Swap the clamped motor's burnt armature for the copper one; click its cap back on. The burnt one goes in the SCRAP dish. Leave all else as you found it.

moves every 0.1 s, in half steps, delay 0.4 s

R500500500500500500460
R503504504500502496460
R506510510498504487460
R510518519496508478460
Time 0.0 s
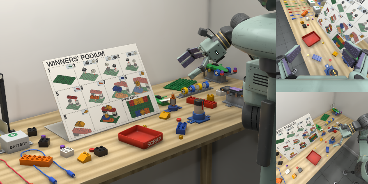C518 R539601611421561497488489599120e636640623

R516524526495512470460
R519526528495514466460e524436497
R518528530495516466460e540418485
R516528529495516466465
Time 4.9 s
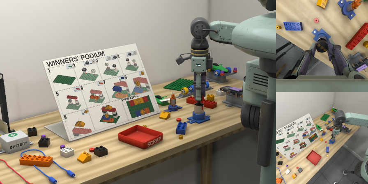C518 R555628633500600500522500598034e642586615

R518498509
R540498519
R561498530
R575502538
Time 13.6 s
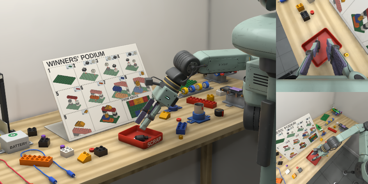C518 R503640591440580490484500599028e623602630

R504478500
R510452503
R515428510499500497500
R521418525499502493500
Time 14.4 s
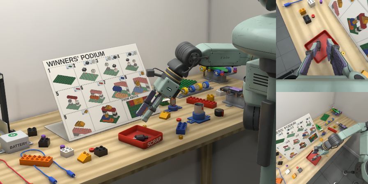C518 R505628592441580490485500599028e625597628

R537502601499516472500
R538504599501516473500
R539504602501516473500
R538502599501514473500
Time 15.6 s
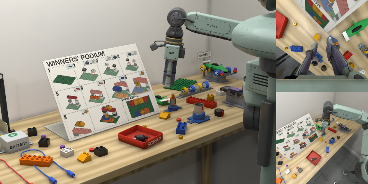C518 R530622653490600499517502599028e618583626

hold
R500500500
R500502500
R500516500
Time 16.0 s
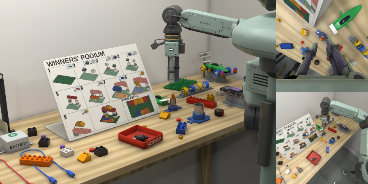C518 R533622662500600499522501598028e614581627

R500532500
R500542500
R500546500
R500540500
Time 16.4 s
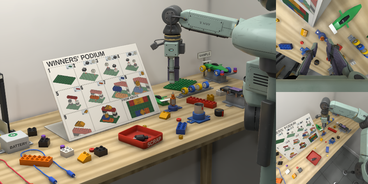C518 R533623662500600500522500598028e614582627

R500530500
R500526500
R500522500
R500514500
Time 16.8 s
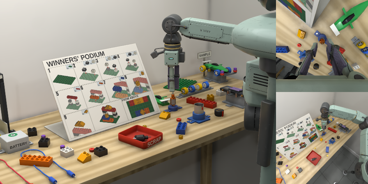C518 R533633662500600500522500598028e616586628

hold
hold
R500498500500500500472
hold
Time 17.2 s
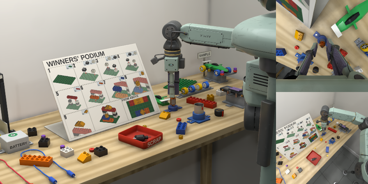C518 R533637662500600500522500598028e616588629

hold
hold
hold
hold
hold
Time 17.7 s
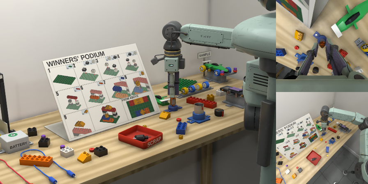C518 R533637662500600500522500598016e616588629

hold
hold
hold
R500484500
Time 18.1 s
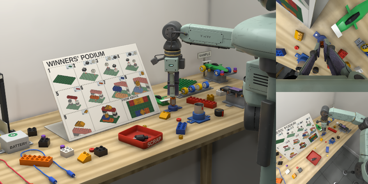C518 R533637662500600500522500598009e616588629

R500462500
R500438500
R506422494
R524426467
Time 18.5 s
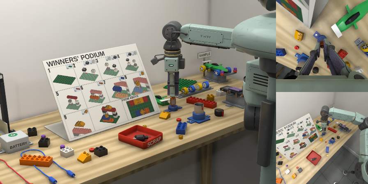C518 R533636662500600500522500598009e616587628

R544446442
R560470425
R564490418
R565500416
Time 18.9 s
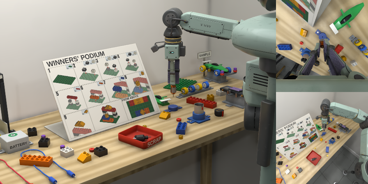C518 R535621659500600500522500598009e617580625

R564506418
R544518442
R523528469
R508522489
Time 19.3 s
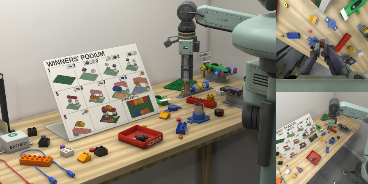C518 R549617642500600501522499598009e633578616

hold
hold
hold
R500520500
